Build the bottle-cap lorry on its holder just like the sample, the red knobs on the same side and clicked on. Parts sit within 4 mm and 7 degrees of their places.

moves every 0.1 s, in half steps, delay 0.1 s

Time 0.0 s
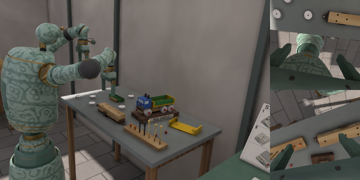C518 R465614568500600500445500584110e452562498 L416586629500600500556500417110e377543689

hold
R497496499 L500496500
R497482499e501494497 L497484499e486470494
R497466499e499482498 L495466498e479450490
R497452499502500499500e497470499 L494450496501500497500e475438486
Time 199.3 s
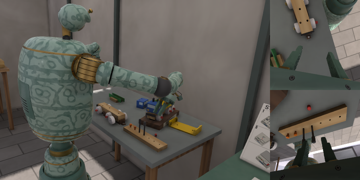C518 R535634542455584470554499416030e532578493 L431615644505594467402499483060e358571649

R498570501
R497584504500498500500
R496576502
R498554501
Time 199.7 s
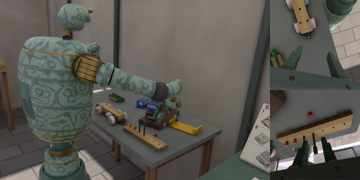C518 R535646542455584469555499416030e529586496 L431615644505594467402499483060e358571649

R500528500
hold
hold
hold
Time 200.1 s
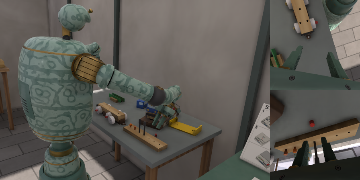C518 R535653542455584469555499417030e527590498 L431615644505594467402499483060e358571649

R500516500
R500532500
R497542499
R500544500499500498500
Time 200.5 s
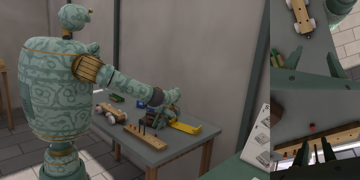C518 R535657542455584469555499417030e526592499 L431615644505594467402499483060e358571649

R500540500
R500532500
R499526498
R499522498
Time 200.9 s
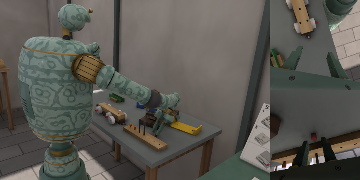C518 R535665542455584468555498417030e523596502 L431615644505594467402499483060e358571649

R500514500
hold
hold
hold
hold
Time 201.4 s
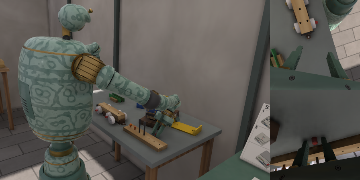C518 R535667542456584468555498417030e522597503 L431615644505594467402499483060e358571649

R499500498500500500470
hold
hold
R500502500
hold
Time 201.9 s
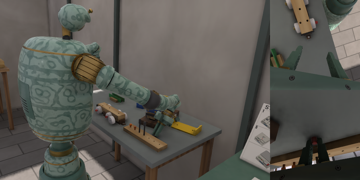C518 R535667542456584468555498417013e522597502 L431615644505594467402499483060e358571649

hold
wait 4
R502500499
hold
R500502500
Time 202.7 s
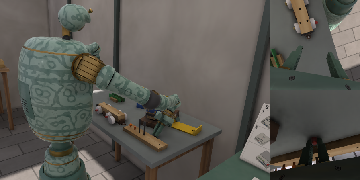C518 R536667542456584468555498417013e522597503 L431615644505594467402499483060e358571649

hold
R500492500
R499476498
R501462497
R501454497
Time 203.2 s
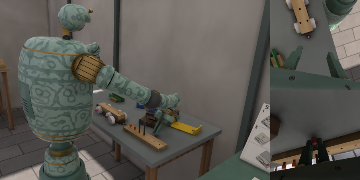C518 R535664542456584469555498417013e523596502 L431615644505594467402499483060e358571649

R500442500
R500426500
R499412498
R499404498
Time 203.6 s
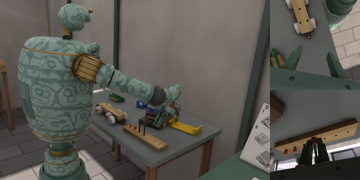C518 R536650542456584469555498417013e527590497 L431615644505594467402499483060e358571649

R499414498
R500436500
R500464500
R498486501
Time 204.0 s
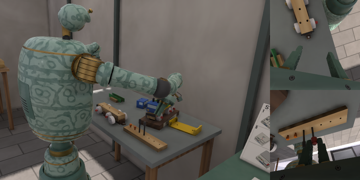C518 R536634542456584469555498416013e532580494 L431615644505594467402499483060e358571649

hold
hold
R500500500
B499501498
B496505494
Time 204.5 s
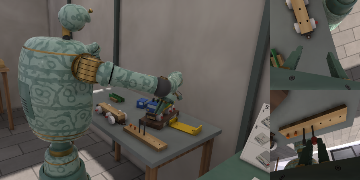C518 R536633542456584469555498416013e532578494 L431615644505594467402499483060e358571649

B492512487
B488518480
B484524473
B480529467
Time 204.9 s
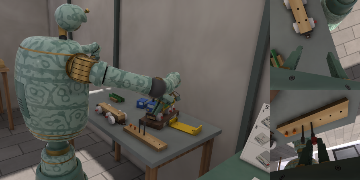C518 R530633539454584471551498414013e526578491 L430615645504594466401499487060e358571653

B477534462
B475538459
B474541456
B473542454
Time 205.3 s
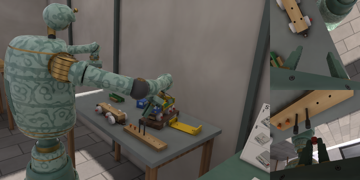C518 R515633530451584476541498409013e507578484 L428615647500594466400499498060e356571662

B473543453
B473542454
B474540456
B475537459
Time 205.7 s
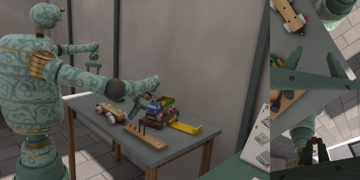C518 R496633523449584483529498404013e482578478 L425615650495594467401499511060e356571675

B477534463
B481529468
B484523474
B488517480
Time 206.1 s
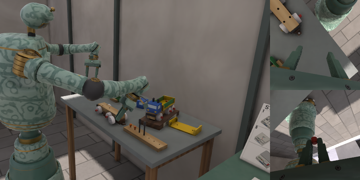C518 R480633519447584488519498402013e460578476 L423615653492594467402499522060e357571685

B492511487
hold
hold
hold
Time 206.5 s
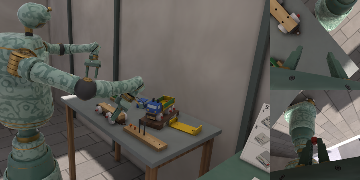C518 R476633518447584490516498401013e452578475 L422615653491594467403499525060e358571688

hold
hold
R495506513502496490500 L513508489500496500500
R493514526504494480500 L532514475500490500500
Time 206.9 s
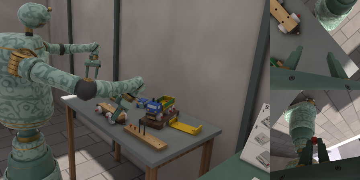C518 R476633518447584490516498401013e453578475 L423615653491594467403499524060e358571688

R489524541506488468500 L553524458498482501500
R486528554510484457500 L571532445497476499487
R486528563513482449500 L582538435497470499500
R489528563517482445500 L589540432497464499480
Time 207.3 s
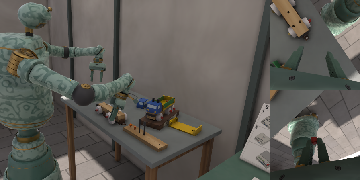C518 R474638528471595490525498403013e450584473 L435620644495594465401499511047e368576685

R490526565519480444500 L594540429497462499500
R489524563521480443500 L596540428496460497488
R487522564522480445500 L594540429496460497500
R488520566525480446500 L593540430496460497488
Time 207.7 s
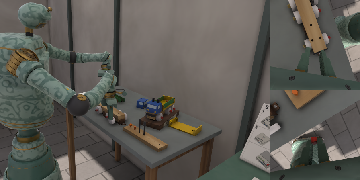C518 R471643541511599503538498408013e445595472 L455629630505593463401498484023e383584677

R486520567527480447500 L595540431496460495500
R484520568530480447500 L595540431496460495489
R483518569530480447500 L593542432498460496500
R482516571531480449500 L593540432498462496500
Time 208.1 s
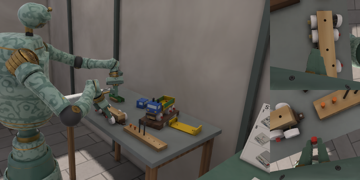C518 R468646555545586525551499414013e437607471 L474637616515592464410498457000e397590664

R481516570531482454500 L587536437498466496500
R480516563529482459500 L576532445498472496500
R480514550523486469500 L556524459500480496500
R484512535514490480500 L538516473500486496500
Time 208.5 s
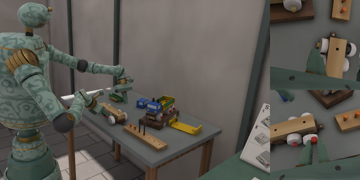C518 R465649569563561548561499421013e429616471 L491644604524591467421498439000e409592647

R491508518508494489500 L521508488
R498504505503498496500
R499504498
hold
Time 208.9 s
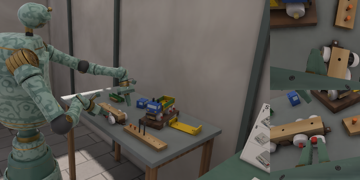C518 R463649573565554553564499423013e426618472 L495646601527591468424500435000e412592641

hold
hold
R500520500 L498516501
R503538501 L498532501
R501552502 L497550499
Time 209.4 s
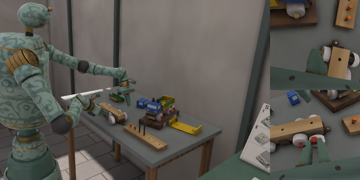C518 R463651573565555553564498423013e426618472 L495647601527591468424500435000e412593641

R503554501 L498558496
R504548503 L496558495
R504534503 L496546495
R501518502 L494536496
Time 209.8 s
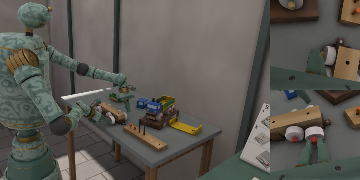C518 R464661573565554553564498423013e424620473 L495658601527591468424499435000e412597637

L496526495
R498502501 L496514497
L497506499
R500502500
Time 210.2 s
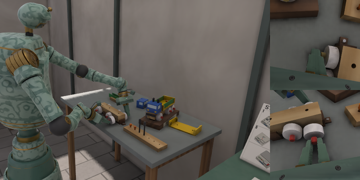C518 R464663573565555553564498423013e424620474 L494663600527591468424500435000e411599635

hold
hold
R504500503 L497500499
R507500505498500501500 L496500497
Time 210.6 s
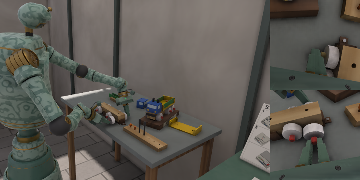C518 R464664573565555553564498423013e424620474 L494663600527591468424500435000e411599636

R508500507499500503500 L496502497
R508500507
R508500507
R507500505
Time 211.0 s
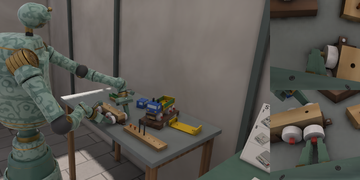C518 R466663575564556553564499423013e425620476 L493663600527591468424500435000e411599636

R507502505
R507502505
R507500505
R507500505 L497500499
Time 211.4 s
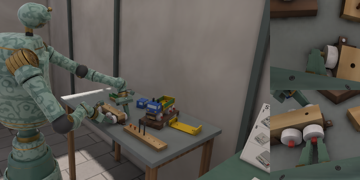C518 R468664576564556553564499423013e426620477 L493663600527591468424500435000e411599636

R507500505 L496500497
R505500506 L496502495
R508500507 L495502494
R511500508 L492502493
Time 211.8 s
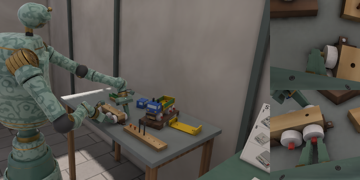C518 R468664577564556553564499423013e426620478 L493663600527591469424501435000e410599636

R513500509 L490502489
R511498508 L490502489498502501500
hold
hold
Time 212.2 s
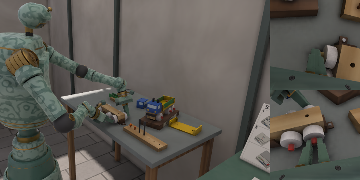C518 R469664578564556552564499423013e427619479 L493663600528591469424501435000e410600637

hold
R505498502 L496504493
R502498499 L500504496
R498500496 L504502500
R493502495 L506502504
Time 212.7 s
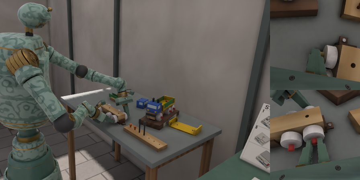C518 R469663578564556553564499423013e427619478 L493663600528591469424501435000e410600636

R490502494 L504500505
R490502494
R493500495
hold
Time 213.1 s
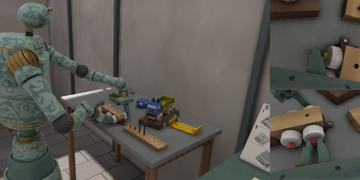C518 R468664577564555553564499423013e426620477 L494663601527591468424500435000e411599635

hold
hold
R500500500
R503500501
R503500501
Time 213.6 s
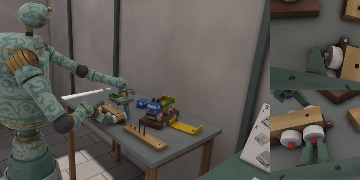C518 R468663577564556553564499423013e426620477 L494663601527591468424500435000e411599635

R503500501500500500513
hold
R500502500
R498502501
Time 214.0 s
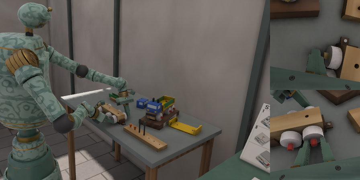C518 R469663577564556553564499423026e426619478 L494663601527591468424500435000e411599635

hold
hold
hold
hold
